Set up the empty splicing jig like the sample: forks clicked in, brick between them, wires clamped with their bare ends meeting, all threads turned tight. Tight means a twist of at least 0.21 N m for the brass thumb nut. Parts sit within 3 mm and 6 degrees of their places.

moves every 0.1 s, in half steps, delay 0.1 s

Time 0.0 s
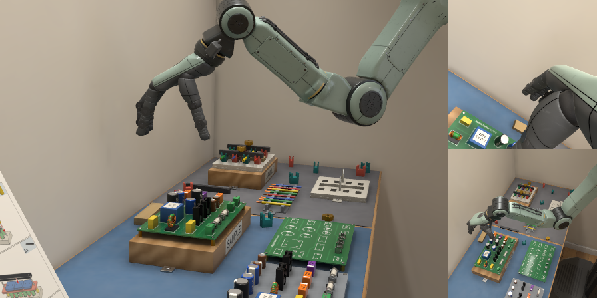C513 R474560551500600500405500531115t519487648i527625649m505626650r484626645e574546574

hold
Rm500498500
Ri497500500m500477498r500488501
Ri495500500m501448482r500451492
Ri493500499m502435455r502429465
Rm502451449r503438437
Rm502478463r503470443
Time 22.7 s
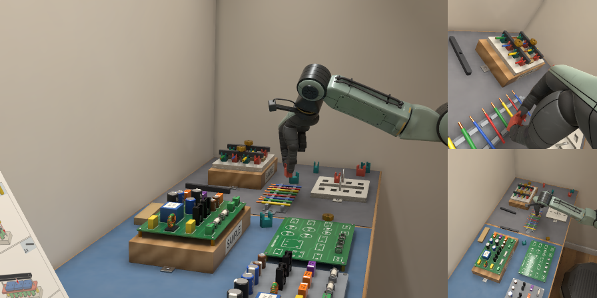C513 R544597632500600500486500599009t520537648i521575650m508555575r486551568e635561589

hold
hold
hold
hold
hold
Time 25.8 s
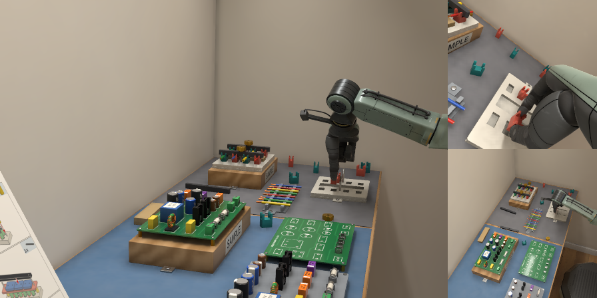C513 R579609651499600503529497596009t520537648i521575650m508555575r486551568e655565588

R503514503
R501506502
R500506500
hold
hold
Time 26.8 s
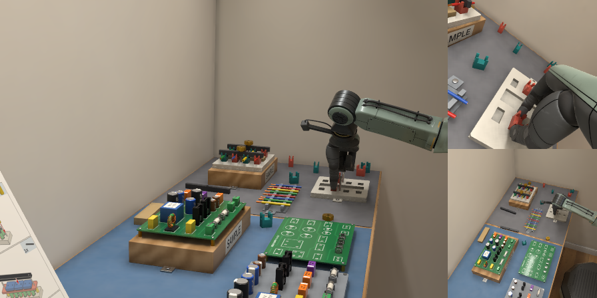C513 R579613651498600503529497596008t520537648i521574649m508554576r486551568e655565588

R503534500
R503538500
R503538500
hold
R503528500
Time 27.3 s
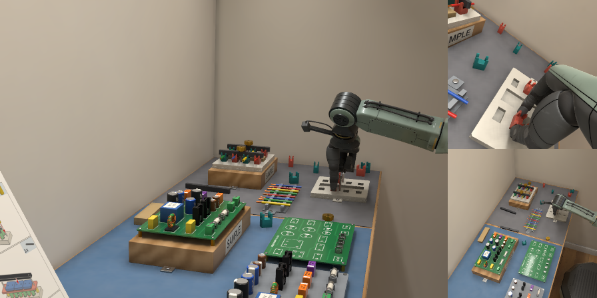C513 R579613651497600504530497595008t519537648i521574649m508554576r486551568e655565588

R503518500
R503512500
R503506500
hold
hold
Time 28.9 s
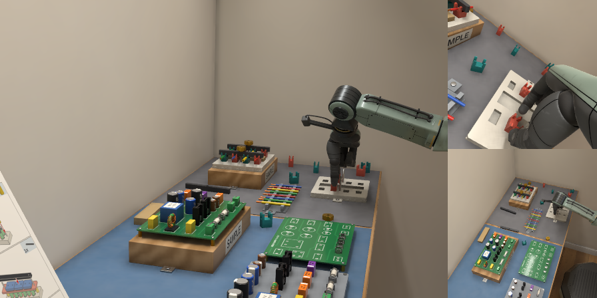C513 R580610651498600503529498596017t519530649i520582650m508551581r486549574e655565588

R498490501499498498500t501506499i501495499m499501508
R500480503500492497500t501516496i502484496m500501502r500500501
R496472514499484496500t500502500i500499500m500500502r500500501
R493468525498478494500t500506499i501494499m501500500r500501500
R491476532499476496500t501515495i502486495m500500498r500501498
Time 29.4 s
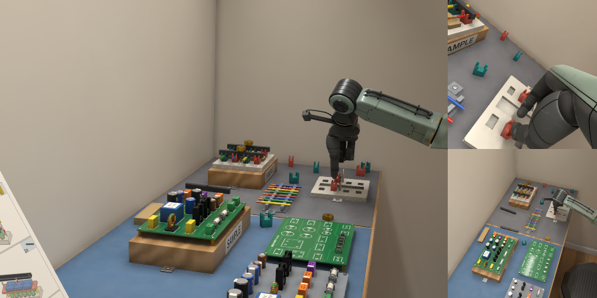C513 R579605653501600502521498598004t520540647i521573649m508552588r486548578e655565589

R490490535499478496500t500499500i500501500m500500501r500500501
R489498536500480494500t499492502i498508502
R487500540500478494500t499487504i498513504
R485500550499472493500
R483500560501466492500
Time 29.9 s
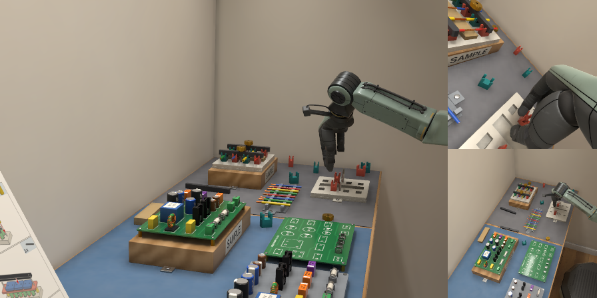C513 R576602665507600502495499600010t519536648i521577650m508552590r486548580e650564593

R483500565503464492500
R483500565503464492500
R483500563503464492500
R481500561503462492500
R480500562503462492500
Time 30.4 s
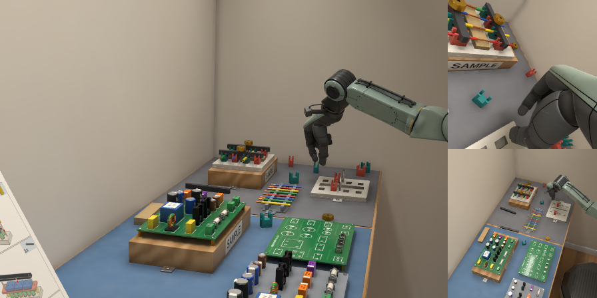C513 R571602683514599507461499592011t519535649i521577650m508552590r486548580e645562601

R481500564505464493500
R481500564506464495500
R483500563506464495500
R483500563508464493500
R483500563508462493500
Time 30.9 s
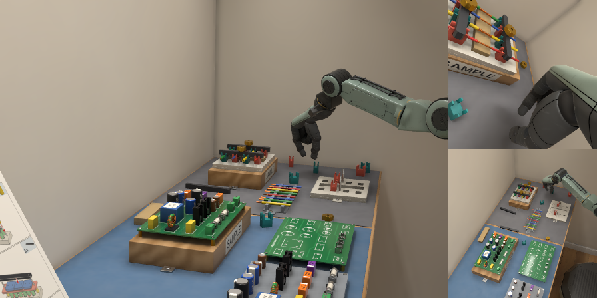C513 R567602700518597516434499575011t519535649i521577650m508552590r486548580e640559609

R483500563506462495500
R483500563506464495500
R483500563509464495500
R484500561510464496500
R486500557509466498500
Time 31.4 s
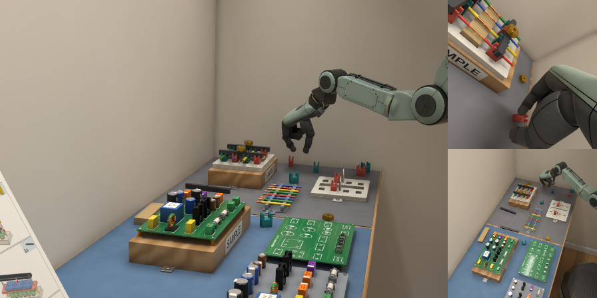C513 R561602720515594530410500544011t519535649i521577650m508552590r486548580e634552625

R488500553506468498500
R490502543506474498500
R492502531506480500500
R494510524506482500500
R494518521504482499500
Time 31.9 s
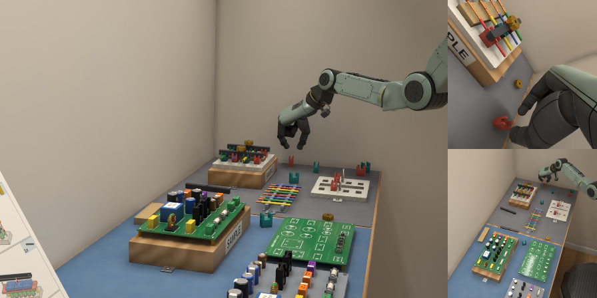C513 R558604731509592538402500522011t519535649i521577650m508552590r486548580e631545636

R496522514503488500500
R500520506503494500500
R500512500
R502502499500498500500
hold
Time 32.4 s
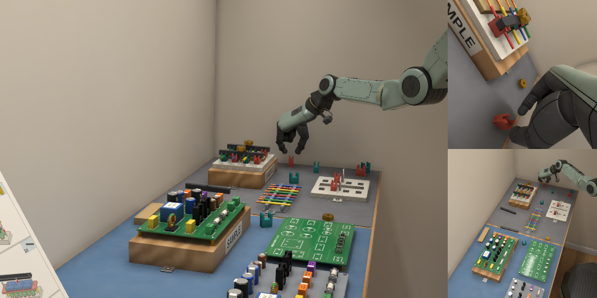C513 R558608733507591540401500516011t519535649i521577650m508552590r486548580e631543638

hold
R499520498
R499538498
R499544498
R500538500
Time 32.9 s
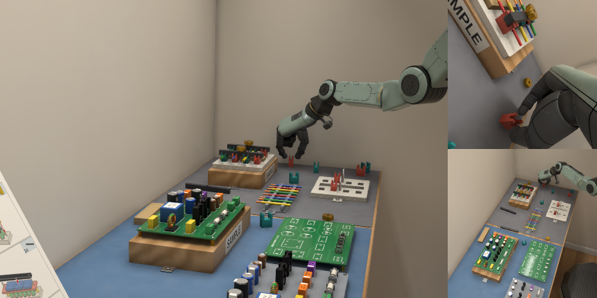C513 R558614733507591540401500515011t519535649i521577650m508552590r486548580e630542639

R502524499
hold
hold
hold
Rt500502500i500499500
Rt500506500i500496500
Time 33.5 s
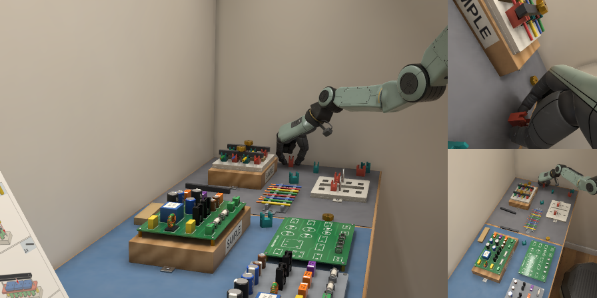C513 R558617733506591540401500515011t519535649i521577650m508552590r486548580e630541640

hold
Rt500505500i500496500
Rt500505500i501496500
Rt500502500i500498500
Rt500504499i500496499m500500499r500500499
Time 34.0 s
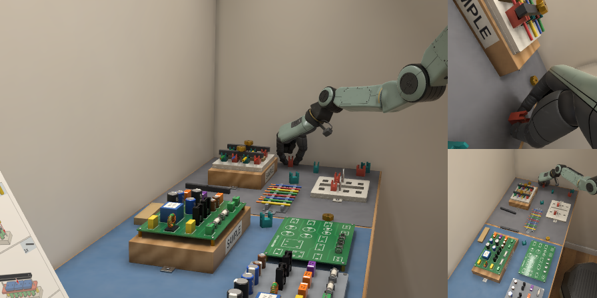C513 R558617733506591540401500515003t520541649i521573650m508552590r486548580e630541640

Rt501509497i501491497m500500496r500500497
R500498500t501513495i502487495r500500496
R500486500m500500496
R502472496t501514496i502487496m500500496r500500497
R509458486500504500500m500500496r500500497
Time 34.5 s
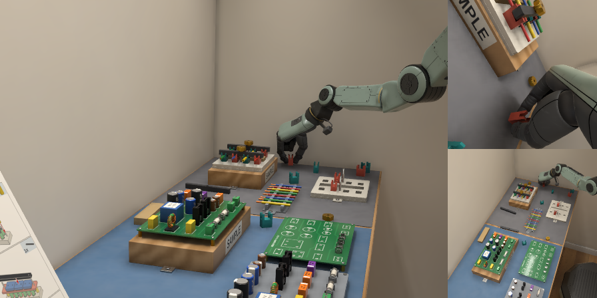C513 R558615733506591540401500515001t519542648i521572649m508552585r486548576e630542640

R522452476500506500500m500500496r500500497
R534462466500506500500t502513496m500500496r500501497
R540478457500506500500i502486496m500500496r500501497
R535490461
R532498467499504498500m500500497r500501497
